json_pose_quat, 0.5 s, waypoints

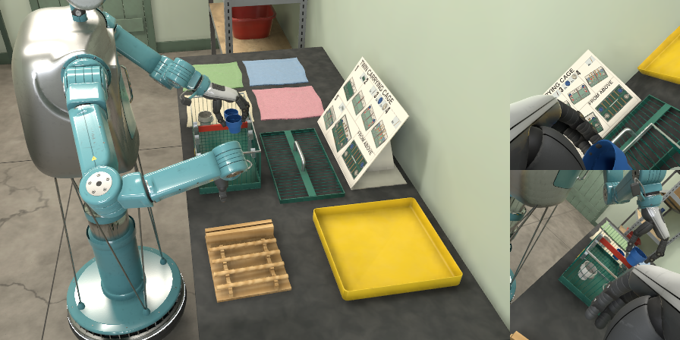R 345 -418 1008, 1 9 -100, 13 99 9, 34, tips 15 23 124, 21 71 125, 4 72 125. L 447 -105 1022, 25 -4 -97, -96 14 -25, 45, tips 15 -14 125, 21 -74 125, 4 -75 125. Base. Camera 173 -1441 1855, 20 77 -60, 97 -25 -1
{"right": {"position": [0.345, -0.418, 1.008], "rotation": [0.002, 0.064, 0.997, 0.044], "gripper": 0.034, "thumb": [0.015, 0.023, 0.124], "index": [0.021, 0.071, 0.125], "middle": [0.004, 0.072, 0.125]}, "left": {"position": [0.447, -0.105, 1.022], "rotation": [0.084, -0.649, 0.750, -0.097], "gripper": 0.045, "thumb": [0.015, -0.014, 0.125], "index": [0.021, -0.074, 0.125], "middle": [0.004, -0.075, 0.125]}, "base": [0.000, 0.000, 0.000]}

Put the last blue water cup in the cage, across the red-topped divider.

{"right": {"position": [0.346, -0.418, 1.008], "rotation": [0.003, 0.065, 0.997, 0.044], "gripper": 0.033}, "left": {"gripper": 0.030, "thumb": [0.016, -0.027, 0.122], "index": [0.020, -0.066, 0.124], "middle": [0.004, -0.071, 0.124]}, "base": [0.011, -0.063, 0.094]}
